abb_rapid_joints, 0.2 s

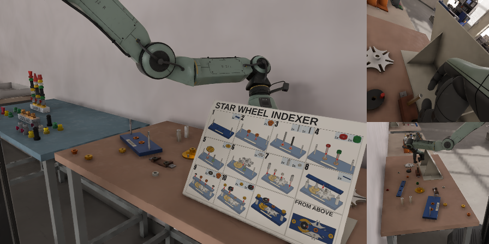R joints 10 37 53 -35 -101 105, 645 -223 121, 0 0 -100, -48 -88 0, 12, tips 22 35 128, 23 78 130, 8 52 89, -13 48 80. Torso joints 825. Base. Camera 7 -821 442, 47 84 -27, 87 -49 -1
MoveAbsJ [9.9,37.1,52.8,-35.4,-101.2,105.0], vmax, fine, tool0;
g_MoveTo 11.6;
Set_thumb [22.0,34.7,128.4];
Set_index [23.4,78.3,130.1];
Set_middle [7.7,52.4,89.5];
Set_ring [-13.4,48.4,80.3];
Set_torso [825.3];
Set_base [0.0,0.0,0.0];

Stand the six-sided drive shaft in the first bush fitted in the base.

MoveAbsJ [10.1,37.6,51.4,-35.7,-100.6,105.9], vmax, fine, tool0;
g_MoveTo 11.2;
Set_thumb [22.0,34.5,127.6];
Set_index [23.4,78.4,130.2];
Set_middle [8.1,51.6,90.1];
Set_ring [-13.4,48.4,80.4];
